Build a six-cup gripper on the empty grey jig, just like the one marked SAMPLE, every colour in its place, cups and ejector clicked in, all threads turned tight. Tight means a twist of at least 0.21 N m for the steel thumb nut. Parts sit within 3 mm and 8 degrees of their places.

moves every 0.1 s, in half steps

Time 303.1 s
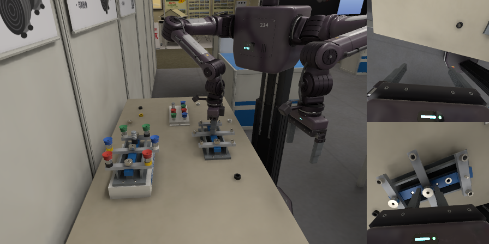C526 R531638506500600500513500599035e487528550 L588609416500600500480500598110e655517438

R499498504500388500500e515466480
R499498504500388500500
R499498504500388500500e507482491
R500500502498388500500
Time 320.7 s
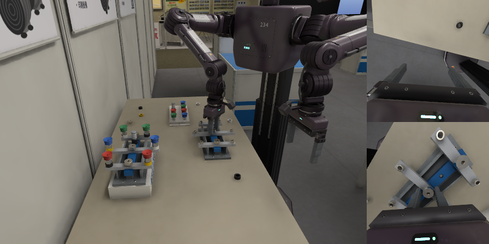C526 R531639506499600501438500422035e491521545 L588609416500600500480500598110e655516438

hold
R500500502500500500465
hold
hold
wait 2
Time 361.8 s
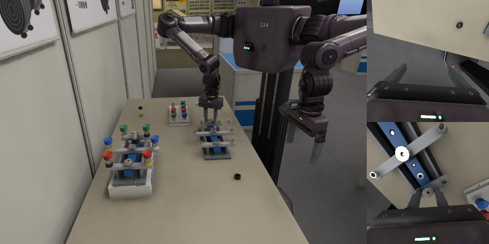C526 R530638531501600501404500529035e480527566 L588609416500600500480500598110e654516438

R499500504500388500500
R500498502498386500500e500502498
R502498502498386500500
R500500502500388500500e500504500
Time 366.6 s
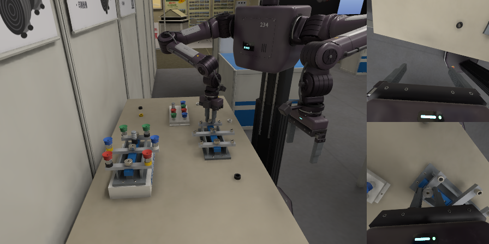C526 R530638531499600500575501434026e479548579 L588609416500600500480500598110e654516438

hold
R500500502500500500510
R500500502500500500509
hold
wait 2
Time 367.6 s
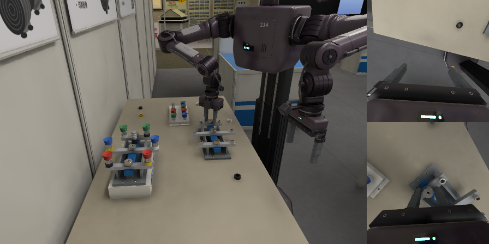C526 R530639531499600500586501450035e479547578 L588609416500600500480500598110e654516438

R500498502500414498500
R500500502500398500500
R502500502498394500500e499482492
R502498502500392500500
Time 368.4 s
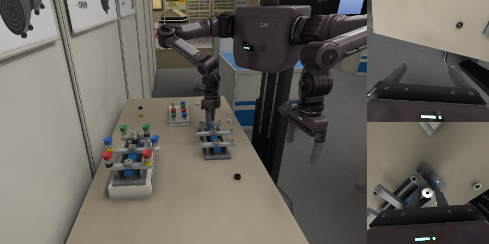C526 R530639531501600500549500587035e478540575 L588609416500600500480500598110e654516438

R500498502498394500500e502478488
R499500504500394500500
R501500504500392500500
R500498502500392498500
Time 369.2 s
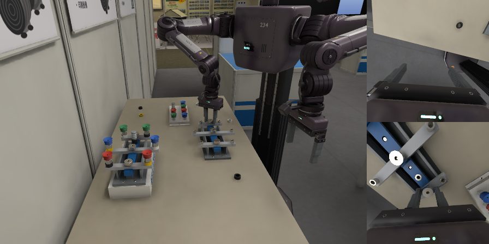C526 R530639531501600501409500542035e479531569 L588609416500600500480500598110e655516438

R500498502500392500500
R500500502500400500500
R502500502500416500500
R500498502500440500500
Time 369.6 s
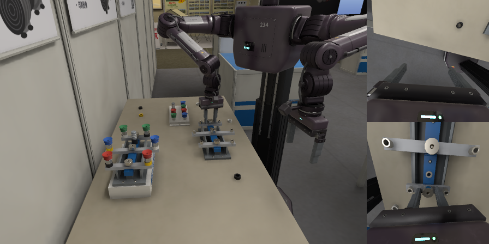C526 R530639531500600501402500480035e480527565 L588609416500600500480500598110e654516438

R499498504500472498500
Re497508508
R500500502500500500500
R502500502
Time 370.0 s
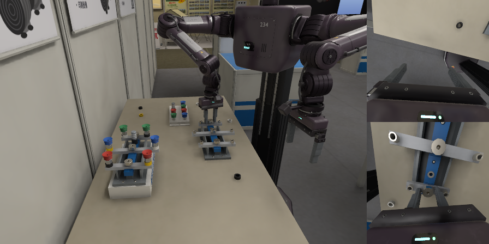C526 R530639531500600502405501468035e480527566 L588609416500600500480500598110e654516438

hold
R500498502498500500465
hold
R499500504500500500500
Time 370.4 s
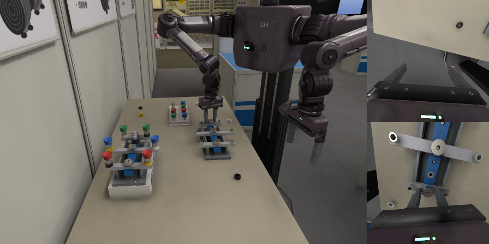C526 R530638531500600501405500468035e480527566 L588609416500600500480500598110e654516438

hold
hold
hold
R502500502500510500500
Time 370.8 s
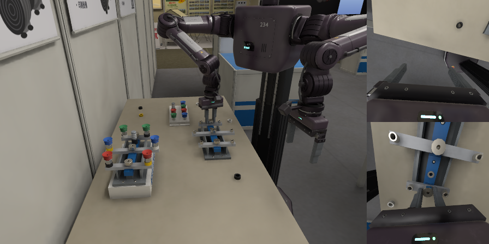C526 R530638531500600501405500468026e480527566 L588609416500600500480500598110e654516438

R502500502500536500500
R502500502500564500500
R502500502500586500500
R502500502500602500500e494518513
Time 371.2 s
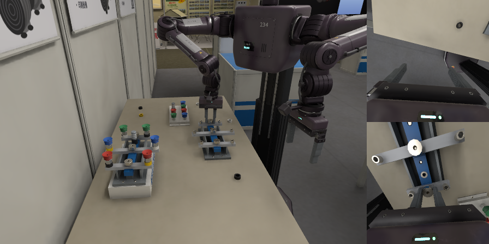C526 R530638531501600501402500521026e479530569 L588609416500600500480500598110e654516438

R502500502500606500500
R500500502500608500500
R500500502500608500500
R500500502500608500500e498518514
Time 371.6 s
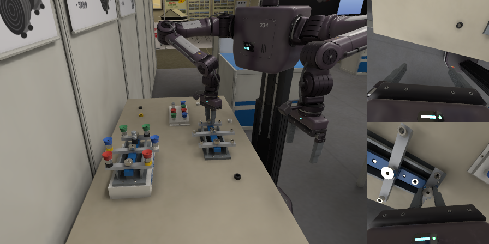C526 R530639531501600500449500586026e478535573 L588609416500600500480500598110e655517438

R500500502500608500500
R500500502500608500500
R500500502500608500500e500518510
R500500502500600500500
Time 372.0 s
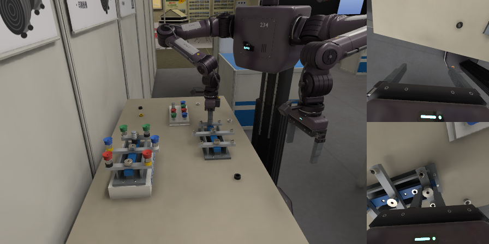C526 R530639531501600499528500596026e478539575 L588609416500600500480500598110e655516438

R499500504500584500500
R499500504500572500500
R501500504500568500500
R501500504500568500500e502508500
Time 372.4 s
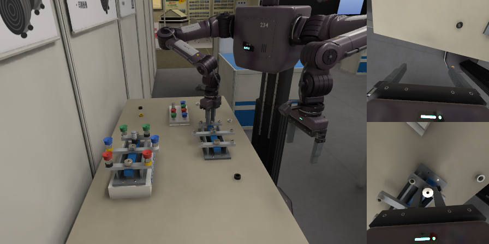C526 R530639531500600499574501567026e478542578 L588609416500600500480500598110e655516438

R499500504500568500500
R500500502500570500500
R500500502500572500500
R500500502500572500500e502510502
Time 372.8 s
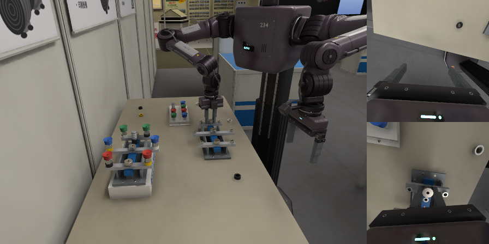C526 R530639531500600499598500521027e479545578 L588609416500600500480500598110e655516438

R500500502500570500500e499490492
R500500502500566500500e498484490
R500500502500554500500
R499500504500544500500
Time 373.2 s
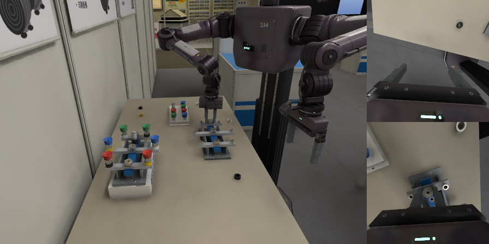C526 R530639531500600499597500477027e478543577 L588609416500600500480500598110e654516438

R499500504500532500500
R500500502500520500500
hold
hold
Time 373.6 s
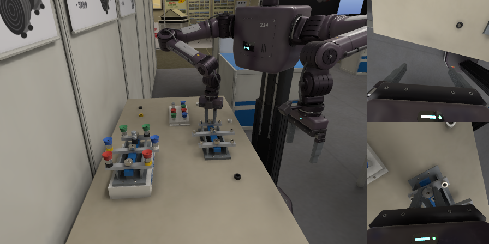C526 R530639531500600500594500466027e479544577 L588609416500600500480500598110e655516438

R500500502498502500512
hold
hold
hold
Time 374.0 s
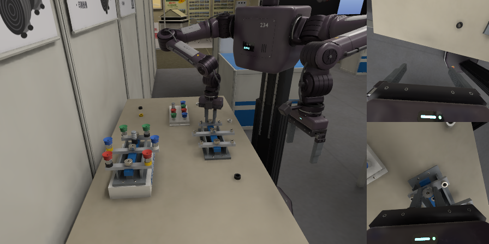C526 R530639531500600499594500465033e479544578 L588609416500600500480500598110e654516438

hold
R501498504500500500500
hold
R497488504
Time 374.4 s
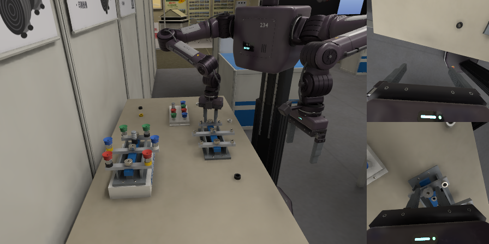C526 R530638531500600499594500465039e479544578 L588609416500600500480500598110e655516438

R493474505
R473466520e491460531
R446464534e489440559
R422476549e496454594
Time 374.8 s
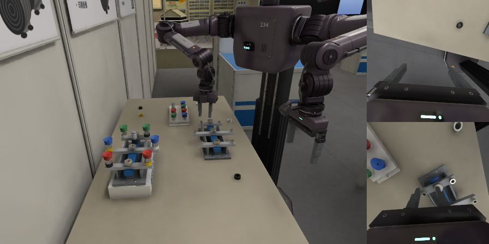C526 R521631536499600499594500465039e477536585 L588609415500600500480500598110e654516438

R408492559e504476620
R401502564e516486620
R400508562e526494607
R400508562e532502596
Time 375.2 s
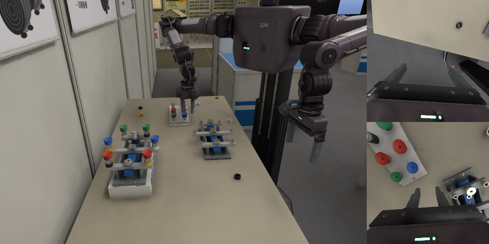C526 R499632549500600499594500465039e480533612 L588609416500600500480500598110e655517438

R400508562e533498578
R400510562
R400508560
R402508562
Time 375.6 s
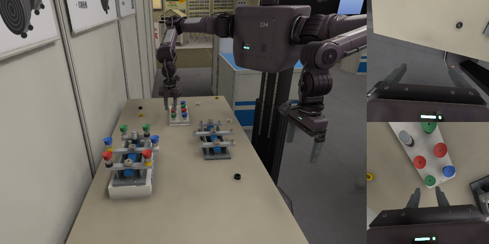C526 R477634562500600499594499465039e487532628 L588609416500600500480500598110e654516438

R400508562
R400508560
R400508560
R402508560
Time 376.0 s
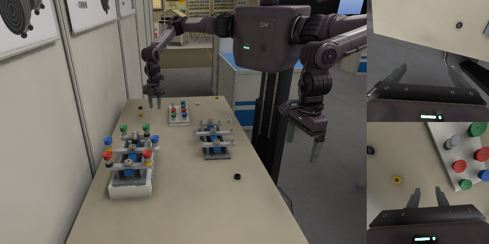C526 R454636576500600499594499465039e490533632 L588609416500600500480500598110e654516438

R404508558
R413510552
R427512543e480496471
R451514531e482498471
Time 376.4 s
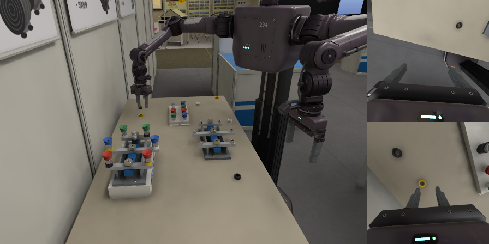C526 R436639587500600499594499465039e487533628 L588609416500600500480500598110e654516438

R469512518502500502500
R490510511
hold
hold
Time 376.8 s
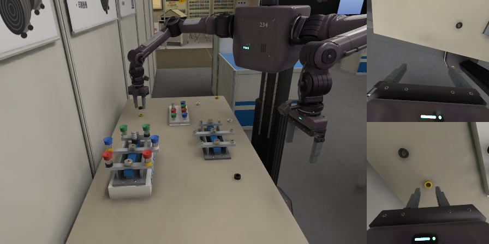C526 R433641588500600499594500465039e486533626 L588609416500600500480500598110e655516438

hold
hold
hold
R502498498
hold
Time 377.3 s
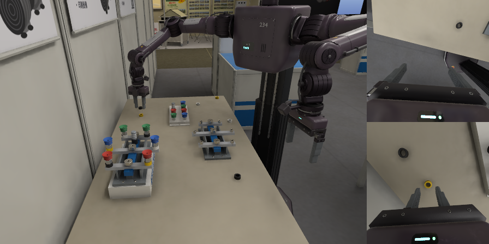C526 R433641588500600500594500465039e486533626 L588609416500600500480500598110e654516438

R504498499
hold
hold
R502514500
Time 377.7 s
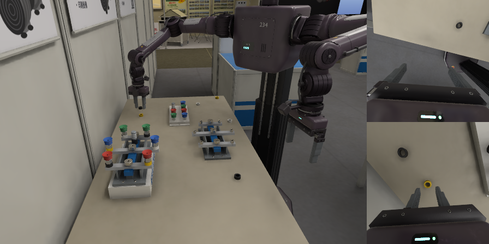C526 R433641588500600499594500465039e486533626 L588609416500600500480500598110e654516438

R502532500
R502542500
R502544500
R502534500500500500500
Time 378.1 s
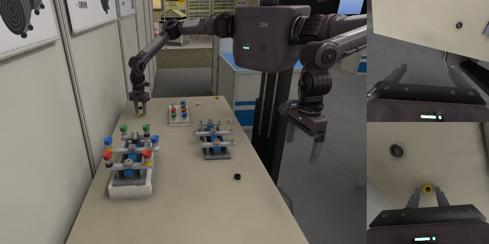C526 R433651588500600500594500465039e484536622 L588609416500600500480500598110e654516438

R502522500
hold
hold
R502498500
hold
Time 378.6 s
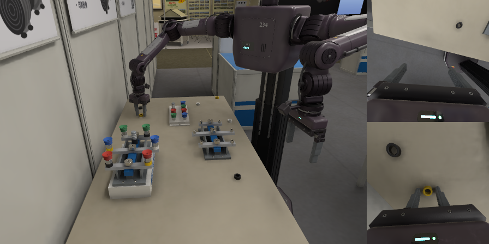C526 R433653588500600500594500465039e484537620 L588609416500600500480500598110e655516438

R502498500500500500461
hold
hold
hold
hold
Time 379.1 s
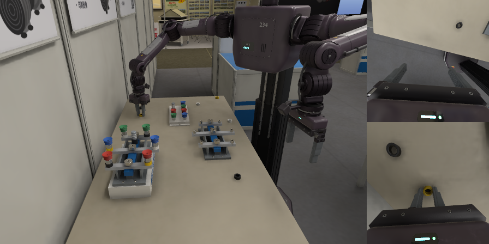C526 R433653587500600500594500465024e483537620 L588609416500600500480500598110e654516438

hold
R504496501
R509484497
R516472488
R537464469500496500500
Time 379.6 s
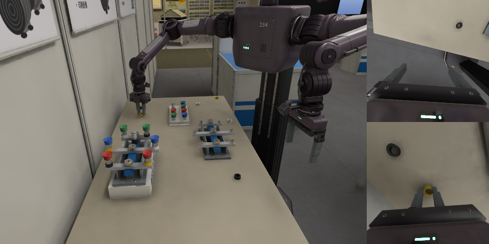C526 R435650586500600500594500465024e484536622 L588609416500600500480500598110e654516438

R561460447500490500500
R577466433500482500500
R585474422500474500500e492488489
R589480421500470498500e487494476
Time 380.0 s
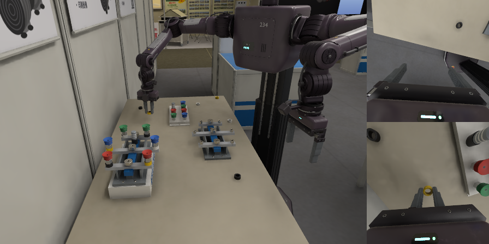C526 R450643572500600500598500478024e485534625 L588609416500600500480500598110e654516438

R589480421500468498500e486496474
R591482421500466500500
R589480421500466500500
R591480421500468500500
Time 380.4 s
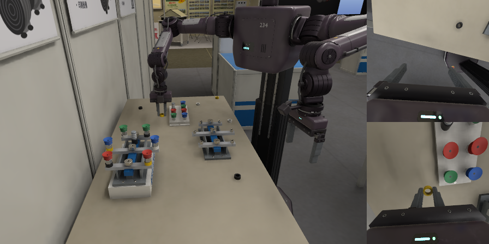C526 R470639554500600500600500503024e482533618 L588609416500600500480500598110e655516438

R591480421500468500500
R589480421500466498500e476494417
R589480421500466498500
R589478421500468500500
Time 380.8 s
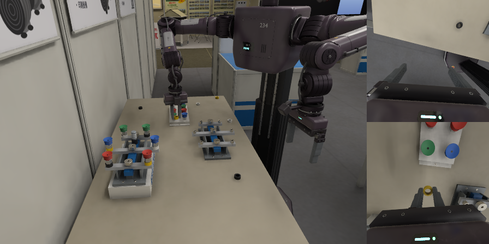C526 R489635536500600500596500528024e477533601 L588609416500600500480500598110e655517438

R591480423500468500500
R589480422500468500500e500498391
R589480422498468500500e511496386
R587480420498468498500e519496390
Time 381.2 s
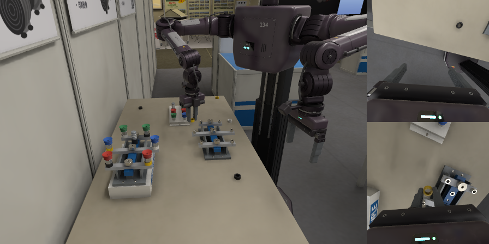C526 R509630518499600500586500551024e477532578 L588609416500600500480500598110e655516438

R587480422500466498500e529498387
R589480422500466500500e540478385
R589480422498468500500e551470388
R587480422498470500500e558480400
